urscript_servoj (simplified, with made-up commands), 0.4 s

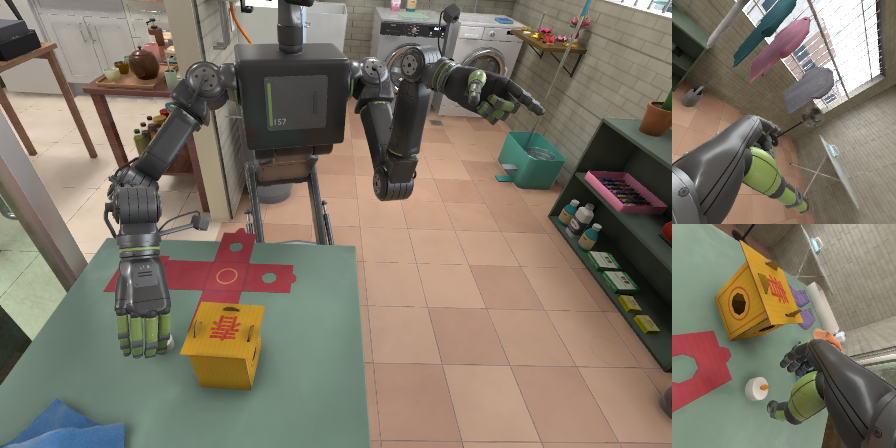R joints 40 40 -20 94 34 -77 -3, 593 -351 59, 15 -26 -95, 96 27 8, 54, tips 15 13 124, 21 81 126, 4 82 125, -12 83 122, -27 85 109. L joints 54 -2 1 129 -24 -98 91, 528 277 408, 97 -24 -4, -23 -97 12, 72, tips 15 12 123, 15 -105 124, 6 -43 74, -10 -40 66, -21 -39 60. Torso joints 334. Base. Camera 1010 -165 619, -73 24 -64, 26 96 6
right: servoj([0.6943, 0.6969, -0.3428, 1.6453, 0.5863, -1.3488, -0.0512])
right: rq_move(111)
right: set_thumb([0.015, 0.013, 0.124])
right: set_index([0.021, 0.081, 0.126])
right: set_middle([0.004, 0.082, 0.125])
right: set_ring([-0.012, 0.083, 0.122])
right: set_little([-0.027, 0.085, 0.109])
left: servoj([0.9451, -0.0293, 0.0246, 2.2554, -0.4223, -1.7148, 1.5850])
left: rq_move(65)
left: set_thumb([0.015, 0.012, 0.123])
left: set_index([0.015, -0.105, 0.124])
left: set_middle([0.006, -0.043, 0.074])
left: set_ring([-0.010, -0.040, 0.066])
left: set_little([-0.021, -0.039, 0.060])
set_torso([0.334])
set_base([0.000, 0.000, 0.0000])

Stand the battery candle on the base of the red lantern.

right: servoj([0.6738, 0.6942, -0.3442, 1.6390, 0.5770, -1.3233, -0.0505])
right: rq_move(106)
right: set_thumb([0.015, 0.011, 0.124])
right: set_index([0.021, 0.082, 0.126])
left: rq_move(64)
left: set_index([0.016, -0.106, 0.124])
left: set_little([-0.021, -0.038, 0.060])
set_base([0.000, 0.000, 0.0001])
